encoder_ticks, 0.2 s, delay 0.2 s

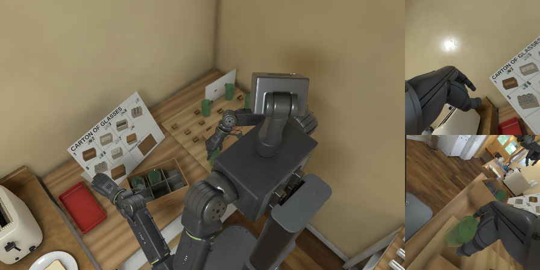R joints 20 46 -51 107 73 -59 -53, 363 -120 956, 0 0 -100, -1 100 0, 49, tips 12 -3 105, 12 81 105, 5 37 62, -8 34 56, -18 32 50. L joints -22 31 16 129 -2 -33 37, 473 377 1157, 69 14 -70, -69 -15 -71, 9, tips 13 -24 104, 13 -55 105, 6 -37 62, -9 -34 56, -18 -33 50. Torso joints 933. Base. Camera -174 449 2173, 44 -40 -81, -67 -74 0
2278,2572,1462,3270,2879,1381,1445,49,12,-3,105,12,81,105,5,37,62,-8,34,56,-18,32,50,1793,2399,2232,3519,2020,1671,2469,9,13,-24,104,13,-55,105,6,-37,62,-9,-34,56,-18,-33,50,933,0,0,2048

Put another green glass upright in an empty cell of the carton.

2278,2573,1462,3270,2877,1382,1446,42,12,1,105,12,75,105,5,37,62,-8,33,56,-18,32,49,1792,2399,2232,3519,2020,1671,2469,9,13,-24,104,13,-55,105,5,-37,63,-9,-33,56,-18,-33,49,933,0,0,2048
